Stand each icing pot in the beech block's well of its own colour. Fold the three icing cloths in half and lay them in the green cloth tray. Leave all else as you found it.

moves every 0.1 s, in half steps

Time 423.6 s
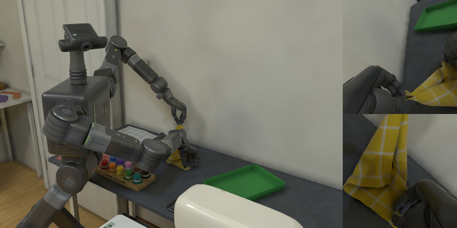C520 R518705618500600500557500582006t515537624i521557626m505558625r488557622l472560609e479643524 L509667665500600500401500513000t516454623i521441624m507450626r487448622l472447609e428572695

hold
Rm499500500
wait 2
L499498498499500498500
L498498501
L496496501499502498500
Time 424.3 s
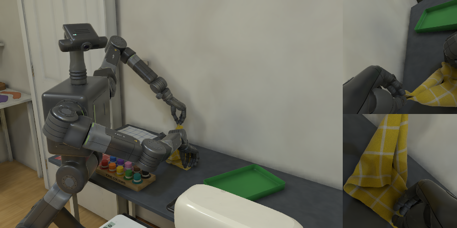C520 R518705618500600500557500582006t515537624i521557626m504558625r488557622l472560609e479643524 L509667665501600500401501513000t516454623i521441624m507450626r487448622l472447609e427573695

L493494505499504496500
Rm500499500 L491492505500506494500
L490492508500506494500
L490492508497508492500
L489492510497508492500
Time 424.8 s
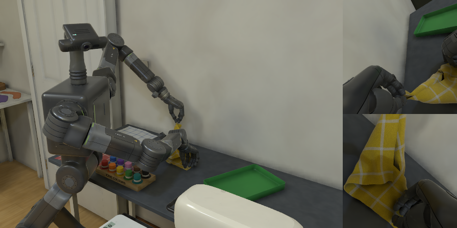C520 R518705618500600500557500582005t515537624i521557626m504557625r488557622l472560609e479643524 L507665668507600498402507520000t516454623i521441624m507450626r487448622l472447609e424569694

Rm501500500 L489492510499508492500
L489492510499508492500
Rt500499500 L487492511497508492500
L487492511497508492500
L489492510499508492500
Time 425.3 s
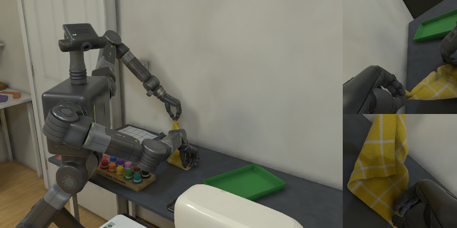C520 R518705618500600500557500582005t515537624i521557626m505557625r488557622l472560609e479643524 L504663671514599496405515527000t516454623i521441624m507450626r487448622l472447609e420565691

Ri499499500 L490492508499508492500
Rm499500500 L491492505498506494500
L493494505499506496500
L495496504
L496498501499502498500
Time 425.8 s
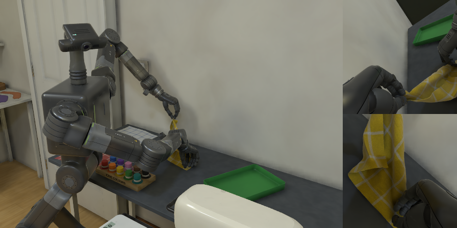C520 R518705618500600500557500582005t515536624i521557626m504557625r488557622l472560609e479643524 L502662673518598494407519531000t516454623i521441624m507450626r487448622l472447609e419563690

L499498498499502498500
L499498498
Ri501500499
hold
hold
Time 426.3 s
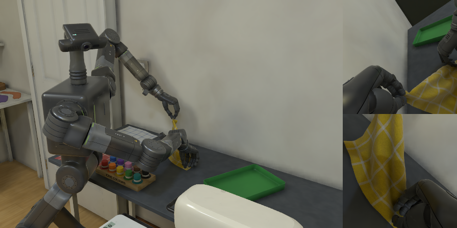C520 R518705618500600500557500582005t515537624i521557625m504557625r488557622l472560609e479643524 L501662673519598494407520532000t516454623i521441624m507450626r487448622l472447609e418563690

hold
Ri500500501
Rt500499501
Rm501500501
L501498497
hold
